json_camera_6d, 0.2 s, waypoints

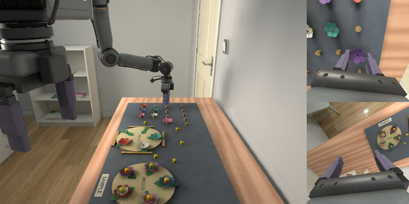R -173 39 335, 1 93 37, 30 -36 89, 94. L 81 -8 1292, 1 93 37, 25 -36 90, 48. Base. Camera 530, -1 -93 -37
{"right": {"position": [-0.173, 0.039, 0.335], "rotation": [-0.955, -0.097, 0.279, 0.295, -0.356, 0.887], "gripper": 0.094}, "left": {"position": [0.081, -0.008, 1.292], "rotation": [-0.967, -0.082, 0.241, 0.254, -0.365, 0.896], "gripper": 0.048}, "base": [0.000, 0.000, 0.000]}

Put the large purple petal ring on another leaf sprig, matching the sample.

{"right": {"position": [-0.173, 0.039, 0.335], "rotation": [-0.955, -0.097, 0.279, 0.295, -0.355, 0.887], "gripper": 0.094}, "left": {"position": [0.067, -0.008, 1.271], "rotation": [-0.969, -0.082, 0.231, 0.245, -0.358, 0.901], "gripper": 0.048}, "base": [0.000, 0.000, 0.000]}
